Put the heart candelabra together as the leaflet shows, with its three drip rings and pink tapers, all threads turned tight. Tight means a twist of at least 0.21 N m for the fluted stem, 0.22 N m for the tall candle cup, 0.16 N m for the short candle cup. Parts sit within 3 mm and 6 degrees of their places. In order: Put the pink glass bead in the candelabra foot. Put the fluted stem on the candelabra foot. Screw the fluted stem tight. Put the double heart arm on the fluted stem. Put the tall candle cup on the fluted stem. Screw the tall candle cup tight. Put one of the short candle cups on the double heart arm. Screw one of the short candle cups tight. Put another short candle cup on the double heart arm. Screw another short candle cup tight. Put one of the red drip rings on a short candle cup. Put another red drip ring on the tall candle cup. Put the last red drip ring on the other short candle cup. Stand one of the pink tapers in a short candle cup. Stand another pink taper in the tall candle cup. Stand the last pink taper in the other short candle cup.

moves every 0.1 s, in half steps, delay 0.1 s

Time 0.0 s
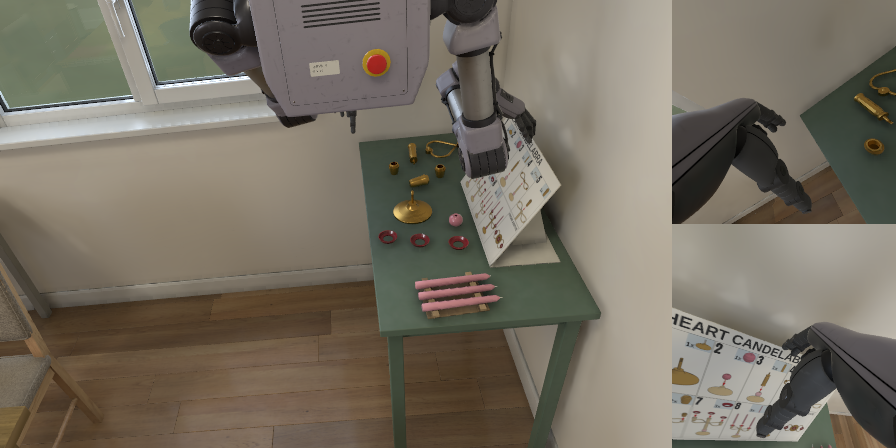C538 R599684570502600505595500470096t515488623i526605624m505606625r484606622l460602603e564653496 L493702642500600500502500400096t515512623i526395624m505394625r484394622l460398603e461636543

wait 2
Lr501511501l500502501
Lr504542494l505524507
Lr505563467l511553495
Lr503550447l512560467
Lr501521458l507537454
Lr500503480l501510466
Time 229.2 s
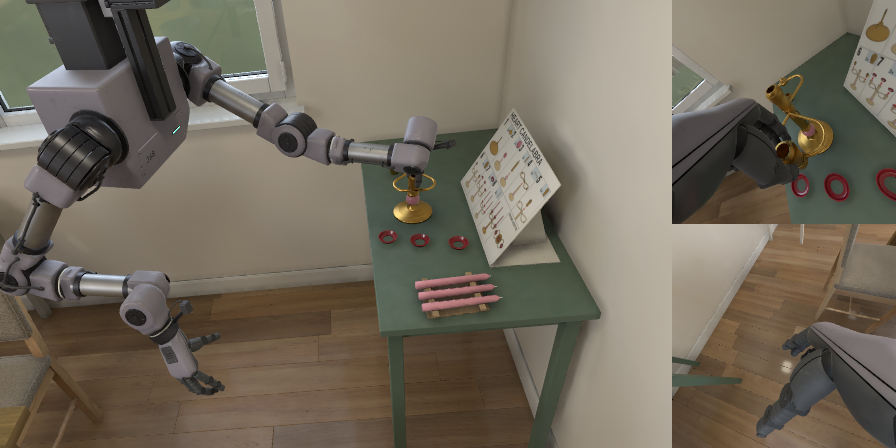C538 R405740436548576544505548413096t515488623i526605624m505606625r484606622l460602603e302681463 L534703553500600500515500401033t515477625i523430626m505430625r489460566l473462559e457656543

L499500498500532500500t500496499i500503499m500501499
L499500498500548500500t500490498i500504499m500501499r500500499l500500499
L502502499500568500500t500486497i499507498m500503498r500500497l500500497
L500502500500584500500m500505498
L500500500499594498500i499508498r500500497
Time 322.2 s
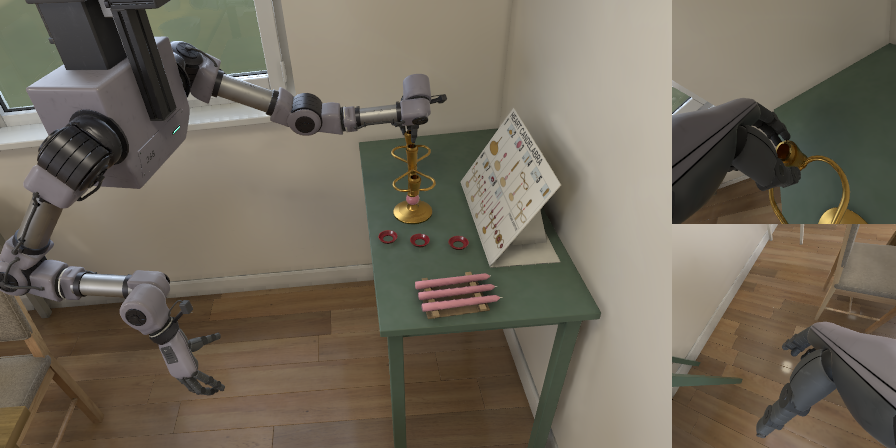C538 R405740436548576544505548413096t515488623i526605624m505606625r484606622l460602603e302681463 L537703615500600500523500403041t515481625i523425626m505425625r489460566l473463560e462660578

hold
hold
L499502498500502500500t500496500i500504500m500503500
L500502500500504500500t500494500i499506500m500505500
L500502500500506500500m500505500
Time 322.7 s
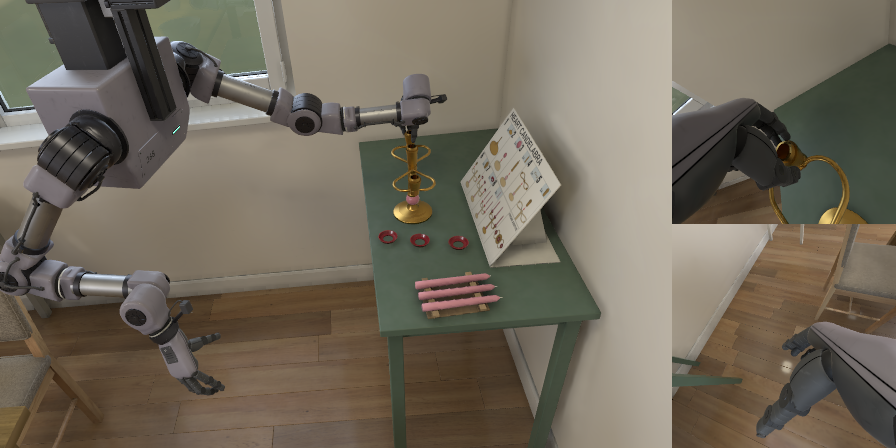C538 R405740436548576544505548413096t515488623i526605624m505606625r484606622l460602603e302681463 L537703615500600500522500402038t515479625i523427626m505427625r489460566l473463560e462660578

L498502501500510500500t500495500i499506500m500505500
L498502501500514500500t500500499i500501500m500502500
L500502500500518500500t500494498i500503499
L500502500500532500500t500489498i500505499m500503499r500500498l500500498
L500500500500548500500t500486497i499507498m500504498r500500497
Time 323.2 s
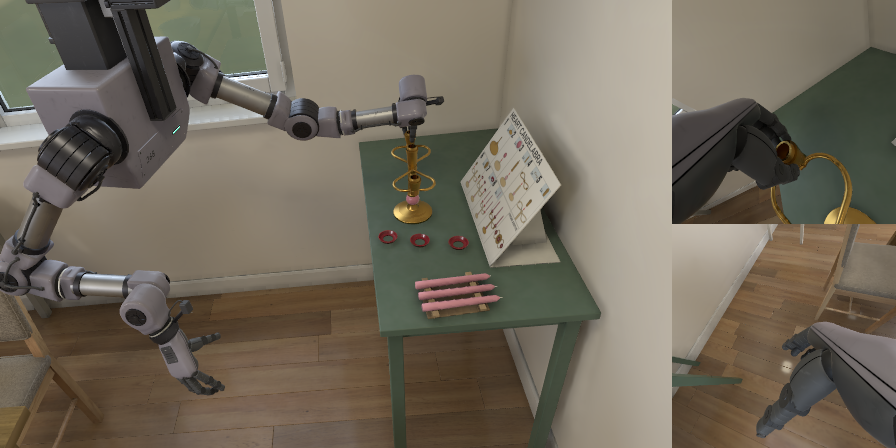C538 R405740436548576544505548413096t515488623i526605624m505606625r484606622l460602603e302681463 L538704615500600500509500400032t516477624i523430626m505431626r489460566l473463560e459664579

L498500501500568500500t500489498i500506499r500500497l500500497
L499500503500586500500i499507498r500500497
L500500500500596500500i500506499r500500497l500500498
L501500502499598498500t500489498r500500497l500500498
L501500502497598499500i499507499r500500497l500500498
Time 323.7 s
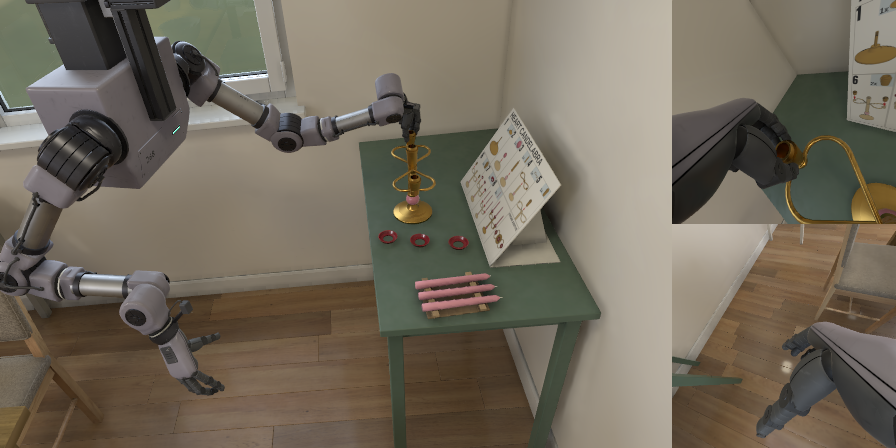C538 R405740436548576545505548413096t515488623i526605624m505606625r484606622l460602603e302681463 L537704615499600500440500420030t515476624i523430626m505431625r489460561l473463556e446678589

L500500500497596499500r500499497l500500498
L500500500499596498500t501488497l500499498
L500500500499598498500r500499498l500499498
L500500500497598499500
L501500502496596501500
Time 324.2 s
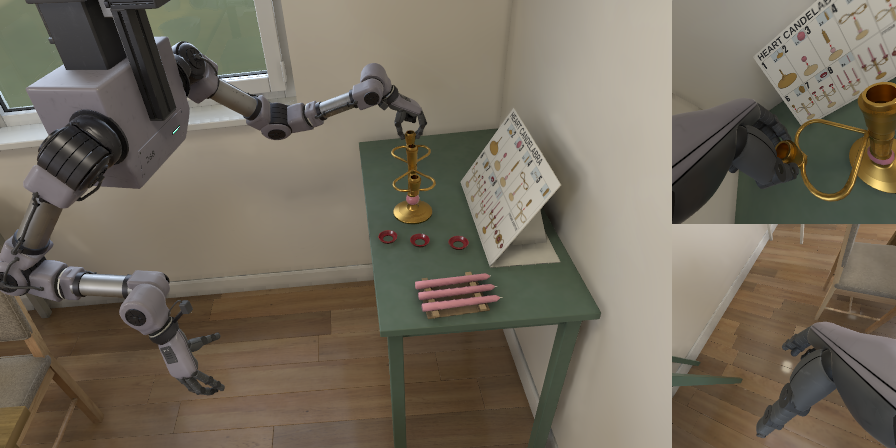C538 R405740436548575545505548413096t515488623i526605624m505606625r484606622l460602603e302681463 L537704615500600501400500496030t515475624i522430626m505431625r488459557l473462553e435679610

L501500502497598502500m500505499r500499499l500499499
L500500500498596501500
L500500500497598499500
L500500500497590499500
L501498497497556499500r500499500l500499499
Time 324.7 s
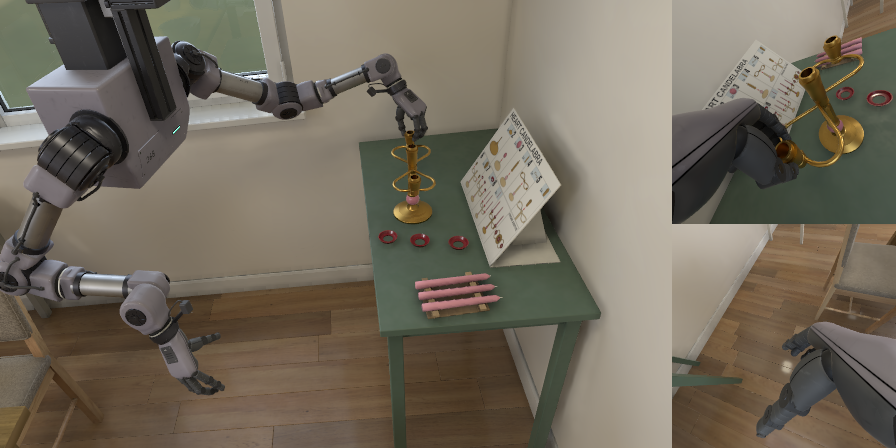C538 R405740436548575545505548413096t515488623i526605624m505606625r484606622l460602603e302681463 L537704615500600500434500575030t515475624i522430626m505431625r488458556l472461552e444666617

L501498497500522500500
hold
hold
L500500500500498500500t501491499i500505499m500503499
L500500500500494500500t500497500i500502500m500501500
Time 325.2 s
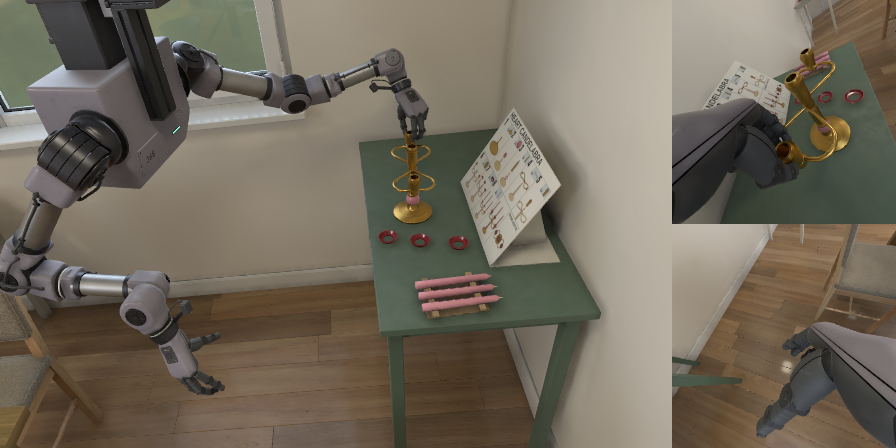C538 R405740436548575544505548413096t515488623i526605624m505606625r484606622l460602603e302681463 L537704615500600500448500586030t515476624i522431626m505431625r488457556l472460551e451660614

L499500498500486500500t500500499i500499500m500499500
L500500500500474500500t500500499
L500500500500444500500t501500500i500499500m500499500
L500500500501414502500t501500500i500498500m500499500
L497502499500400500500t500503500i500497500m500497500
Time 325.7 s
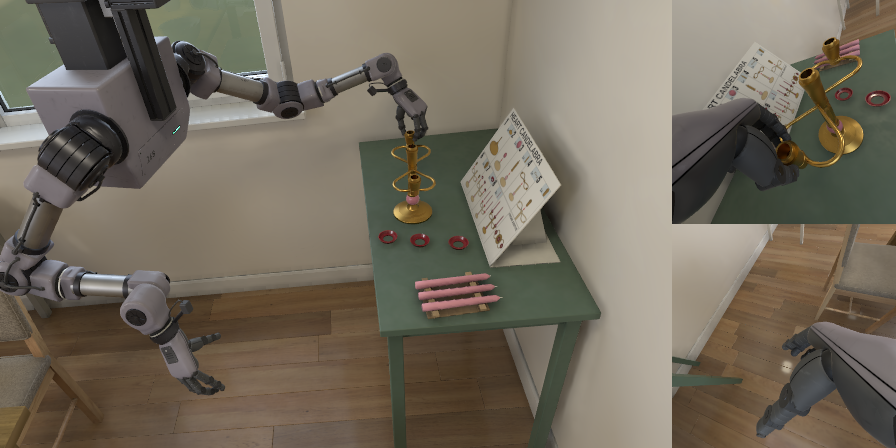C538 R405740436548576545505548413096t515488623i526605624m505606625r484606622l460602603e302681463 L538703615499600500424499565034t515478624i523429626m505430625r488457556l472460551e445666617

L499502498499394498500t500504500i501494500m500495500r500501503l500501503
L502500499499394498500t500503500i500496499r500501505l500501504
L502500499502394499500i500499499m500498500r500501505l500501505
L502500499503396501500r500501505l500501505
L502500499503396501500r500501505l500501504
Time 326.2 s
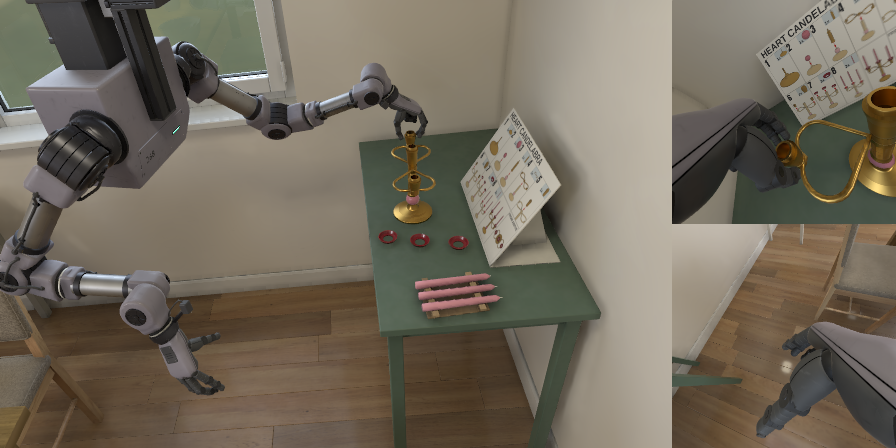C538 R405740436548576544505548413096t515488623i526605624m505606625r484606622l460602603e302681463 L537704615500600499403500475042t515481624i523425625m505425626r488458561l473461555e435679610

L500500500501394502500r500501504l500501503
L499500498501394502500
L502500499502396503500r500501501
L502500499502394503500
L501500497502396503500
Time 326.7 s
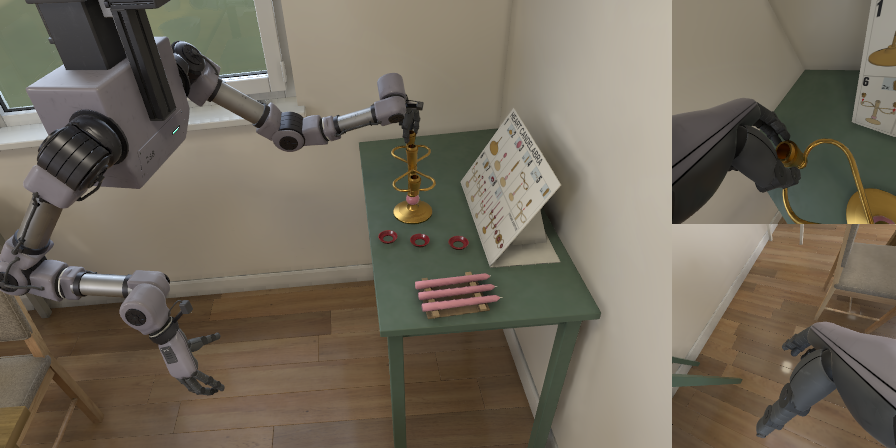C538 R405740436548576544505548413096t515488623i526605624m505606625r484606622l460602603e302681463 L538704615501600498466498406042t515481624i523425625m505425626r489460566l473462559e447677588

L499500498502404503500
L499498498502438503500
L497496499502476503500
L497500499501496502500
hold
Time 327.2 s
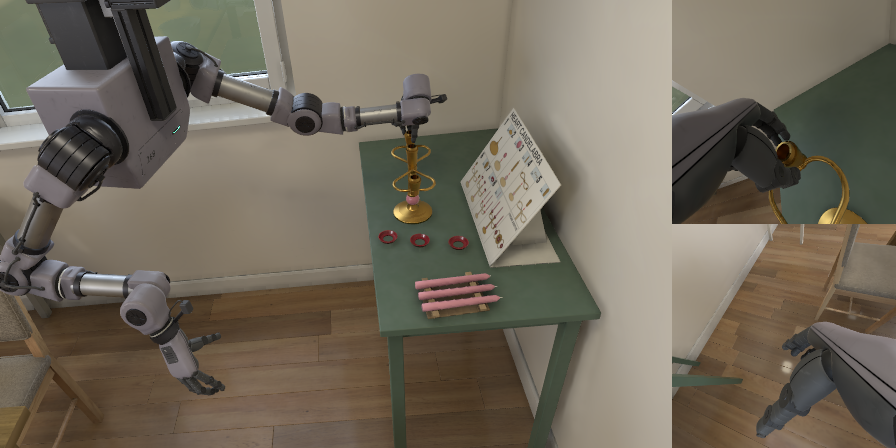C538 R405740436548576544505548413096t515488623i526605624m505606625r484606622l460602603e302681463 L537703615500600500523500403042t515481624i523425625m505425626r489460566l473462559e462660579

Lt500499500m500502500
L500500500500502500500t500496500i500504500m500505500
L499502498500504500500t500495500m500505500
L500502500500506500500i500504500m500506500
L500500500500508500500t500496500i500504500m500506500
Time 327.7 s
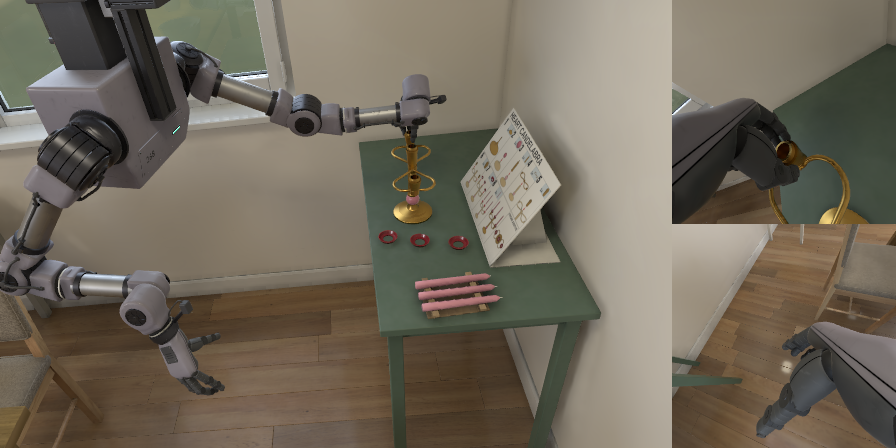C538 R405740436548576544505548413096t515488623i526605624m505606625r484606622l460602603e302681463 L537704615500600500520500402034t515478624i523428625m505430626r489460566l473462559e462661579

L500500500500514500500t500501500i500504500m500501499
L500500500500518500500i500501500
L500500500500530500500t500496499m500503499
L502500499500546500500t500490498i500502499m500506499r500500497l500500498
L500502500500568500500t500493499m500505499
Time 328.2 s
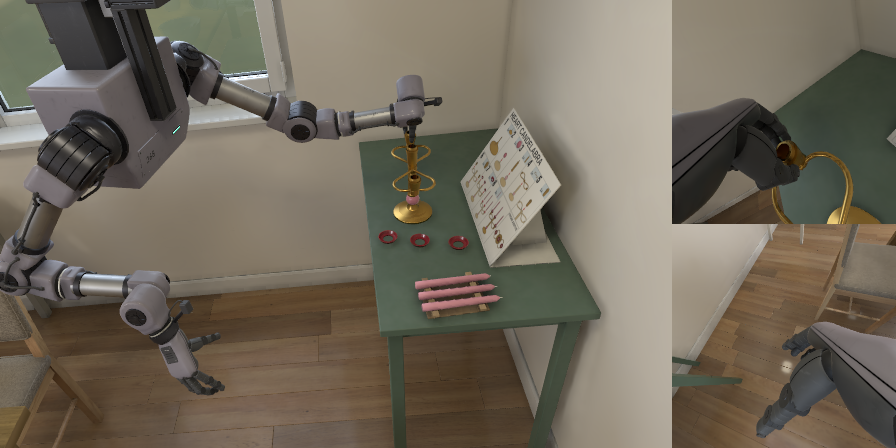C538 R405740436548576544505548413096t515488623i526605624m505606625r484606622l460602603e302681463 L537703615500600500500500400032t515477624i523430625m505431625r489460566l473462559e458666580

L500502500500584500500t500494499i500504499m500505498r500500497l500500497
L500502500500594500500t500493499r500500497
L500500500499598498500t500491498m500506498l500500498
L500500500497598499500t500490498i500504499r500500497l500500498
L500500500498598501500i500505499r500499497l500500498
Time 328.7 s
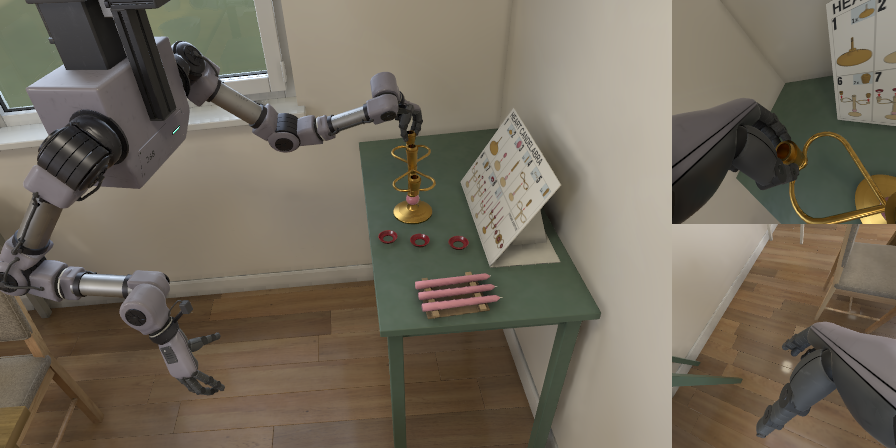C538 R405740436548576545505548413096t515488623i526605624m505606625r484606622l460602603e302681463 L537704615500600500428500431030t515476624i523430625m505432625r489460561l473462555e443680592

L500500500500596500500l500499498
L499500498497596499500m500506498r500499498l500499498
L500500500497596499500
L500500500497596499500t501490498m500507498r500499498l500499498
L500500500496596501500
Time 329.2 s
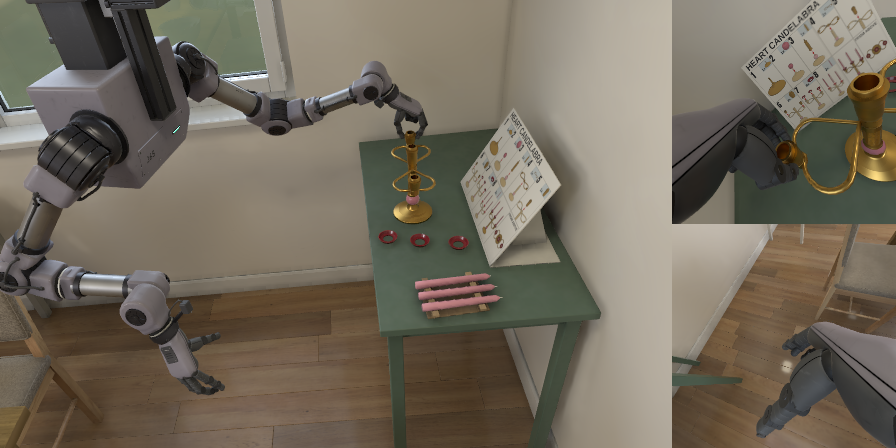C538 R405740436548575545505549413096t515488623i526605624m505606625r484606622l460602603e302681463 L537704615500600501401500513030t515476624i523431625m505432625r488459557l473461552e435677613

L500500500497596502500
L500500500498596501500
L500500500498592501500
L499500498497560499500
L499500498499524498500
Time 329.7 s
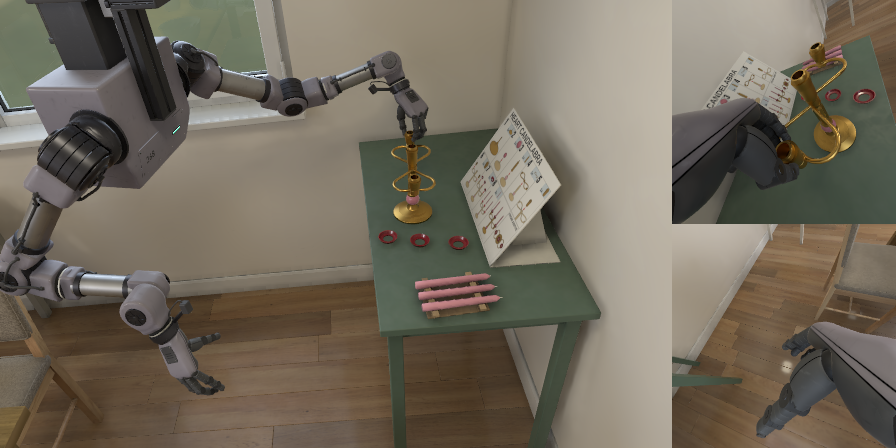C538 R405740436548575544505548413096t515488623i526605624m505606625r484606622l460602603e302681463 L538704615500600500444500583030t516477624i522431625m505433625r488458556l472461551e448663615

L497500499
L497500499501500502500
hold
Lt501491499i500503500m500505499r500499500l500499500
L500500500500498500500t500497500i500501500m500502500
L500500500500494500500t500501500i500500499m500500499r500501500l500501500
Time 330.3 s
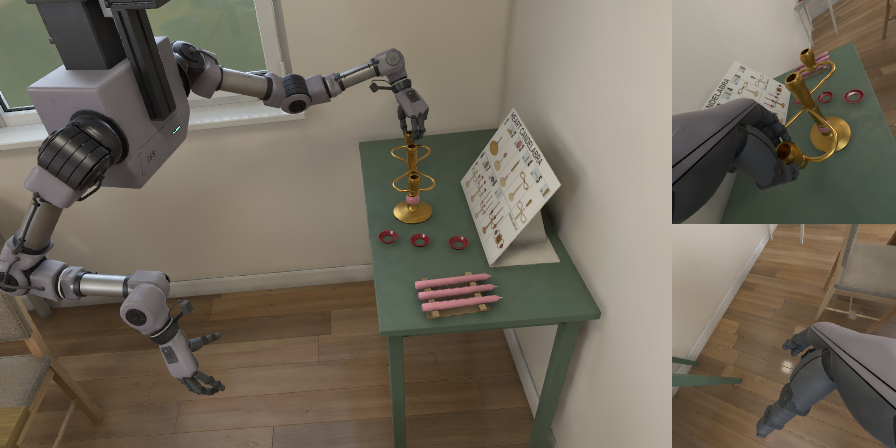C538 R405740436548575544505548413096t515488623i526605624m505606625r484606622l460602603e302681463 L538704615500600500449500586030t515477624i522431625m505433625r488458556l472460551e451660613

L499500498500488500500i500499500m500499500r500501500l500501500
L498502501500478500500i500499500
L499502503501446502500t501500500i500498500m500499500
L498502501501414502500t501502500i500497500m500497500
L498502497500400500500t500503500i500497500m500496499
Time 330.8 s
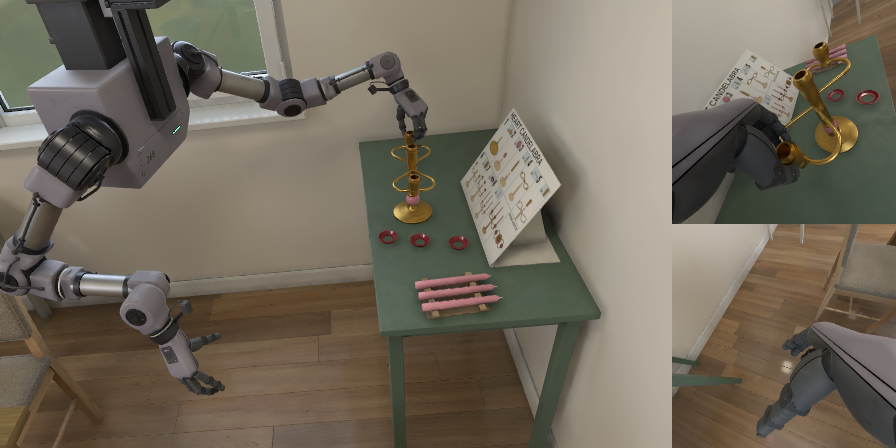C538 R405740436548575545505548413096t515488623i526605624m505606625r484606622l460602603e302681463 L538704615499600500431499572034t515479624i523429625m505431626r488458556l472461551e445665616

L499500498501398497500t500502500i500498500m500498500
L502498499501396497500m500499500
L502500499501396497500m500498500r500501505l500501504
L502500499502394499500r500502506l500502505
L502500499503396501500m500498500r500502506l500502505
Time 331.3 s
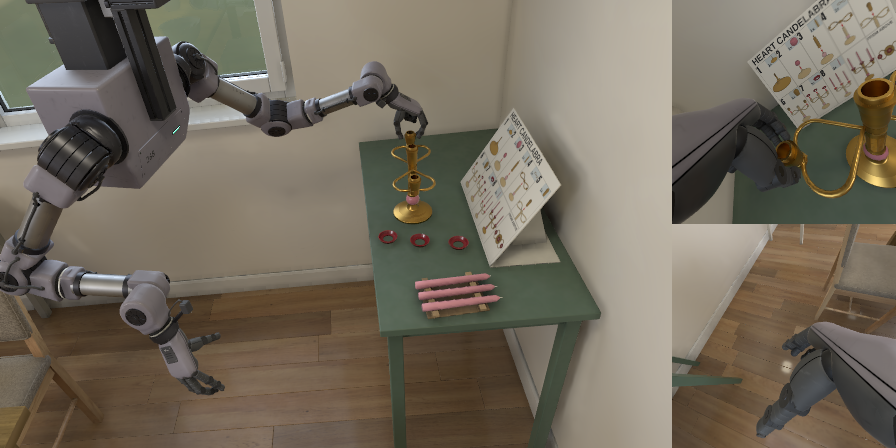C538 R405740436548576544505548413096t515488623i526605624m505606625r484606622l460602603e302681463 L537704615500600499401500486040t515481624i523426625m505427625r488459557l473461552e435679611

L502500499503394501500i500499500r500500505l500500504
L501500497503394501500l500500503
L499498498501394502500r500500503
L502498499501396502500l500500501
L502498499502398503500r500500501l500500501
